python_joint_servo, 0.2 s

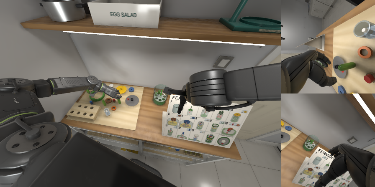R joints 135 22 -117 133 -101 68 -69, 402 -29 1217, 0 0 -100, 100 0 0, 81, tips 13 -10 103, 18 89 104, 3 90 105, -11 90 102, -24 88 86. L joints 63 81 -94 92 143 -40 -144, 466 381 987, 60 -7 -80, 20 98 7, 39, tips 13 -14 104, 20 -65 105, 5 -65 106, -8 -34 55, -18 -33 50. Torso joints 871. Base. Head 24 49. Camera 124 34 1537, 59 26 -76, 41 -91 0
right.servo_j([2.352, 0.390, -2.038, 2.317, -1.766, 1.182, -1.205])
right.gripper.move(0.081)
right.move_thumb(0.013, -0.010, 0.103)
right.move_index(0.018, 0.089, 0.104)
right.move_middle(0.003, 0.090, 0.105)
right.move_ring(-0.011, 0.090, 0.102)
right.move_little(-0.024, 0.088, 0.086)
left.servo_j([1.100, 1.416, -1.642, 1.604, 2.495, -0.695, -2.507])
left.gripper.move(0.039)
left.move_thumb(0.013, -0.014, 0.104)
left.move_index(0.020, -0.065, 0.105)
left.move_middle(0.005, -0.065, 0.106)
left.move_ring(-0.008, -0.034, 0.055)
left.move_little(-0.018, -0.033, 0.050)
torso.move(0.871)
base.move(0.000, 0.000, 0.000)
head.move(0.419, 0.860)

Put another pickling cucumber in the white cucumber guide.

right.servo_j([2.351, 0.389, -2.039, 2.317, -1.767, 1.182, -1.204])
left.servo_j([1.110, 1.386, -1.702, 1.569, 2.553, -0.671, -2.576])
left.gripper.move(0.027)
left.move_thumb(0.013, -0.023, 0.104)
left.move_index(0.020, -0.056, 0.105)
left.move_middle(0.005, -0.056, 0.106)
left.move_ring(-0.008, -0.034, 0.054)
